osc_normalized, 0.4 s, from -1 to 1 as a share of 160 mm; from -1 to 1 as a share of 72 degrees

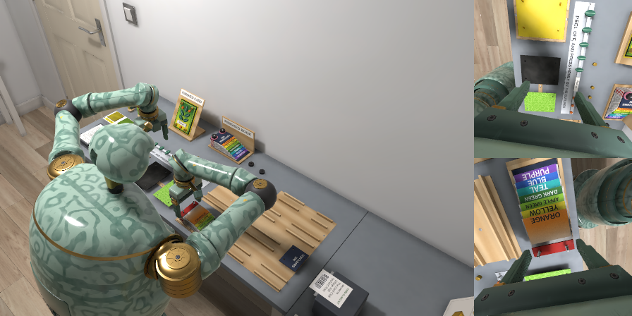R 384 49 54, 0 -1 -100, -100 -1 0, 88. L 463 306 161, 1 0 -100, 99 -16 0, 88. Base. Camera -183 -674 1096, 56 49 -67, 66 -75 0

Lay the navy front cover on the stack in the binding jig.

[0.084, -0.323, 0.160, 0.000, 0.000, 0.000, -0.59, 0.000, 0.000, 0.000, 0.000, 0.000, 0.000, -0.59, 0.000, 0.000, 0.000]
